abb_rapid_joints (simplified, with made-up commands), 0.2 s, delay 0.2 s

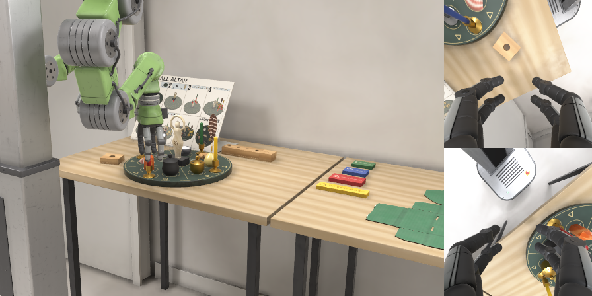R joints -19 -58 69 98 127 138 96, 295 -125 132, 1 0 -100, 63 77 1, 59, tips 19 -37 146, 18 38 146, -18 37 146, -18 -37 146. L joints 13 -16 79 44 51 -136 9, 491 289 165, 0 0 -100, -87 50 0, 47, tips 18 31 146, 18 -32 147, -18 -31 147, -18 31 147. Torso joints 783. Base. Camera -887 -1063 563, 83 49 -27, 51 -86 1
T_ROB_R: MoveAbsJ [-18.8,-58.1,68.7,97.8,127.4,137.8,95.6], v10, fine, tool0;
T_ROB_R: g_MoveTo 59.4;
T_ROB_R: Set_thumb [18.5,-37.5,146.3];
T_ROB_R: Set_index [18.4,37.9,146.1];
T_ROB_R: Set_middle [-18.4,37.3,146.1];
T_ROB_R: Set_ring [-18.4,-37.2,146.2];
T_ROB_L: MoveAbsJ [12.7,-16.3,78.9,44.4,51.4,-136.3,8.9], v10, fine, tool0;
T_ROB_L: g_MoveTo 46.7;
T_ROB_L: Set_thumb [18.1,31.0,146.5];
T_ROB_L: Set_index [18.4,-31.7,146.5];
T_ROB_L: Set_middle [-18.4,-31.4,146.8];
T_ROB_L: Set_ring [-18.4,31.3,146.8];
Set_torso [782.8];
Set_base [0.0,0.0,0.0];

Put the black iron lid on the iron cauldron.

T_ROB_R: MoveAbsJ [-20.5,-56.9,54.1,103.7,135.6,125.7,105.5], v300, fine, tool0;
T_ROB_R: g_MoveTo 59.8;
T_ROB_R: Set_thumb [18.5,-37.4,146.1];
T_ROB_R: Set_index [18.4,38.4,146.1];
T_ROB_R: Set_middle [-18.4,37.1,146.0];
T_ROB_R: Set_ring [-18.4,-37.0,146.1];
T_ROB_L: MoveAbsJ [12.6,-16.4,79.2,44.3,51.4,-136.4,9.0], v10, fine, tool0;
T_ROB_L: g_MoveTo 46.9;
T_ROB_L: Set_thumb [18.1,30.9,146.5];
T_ROB_L: Set_index [18.4,-31.5,146.5];
T_ROB_L: Set_middle [-18.4,-30.5,146.0];
T_ROB_L: Set_ring [-18.4,31.3,146.9];
Set_base [0.1,0.0,0.0];
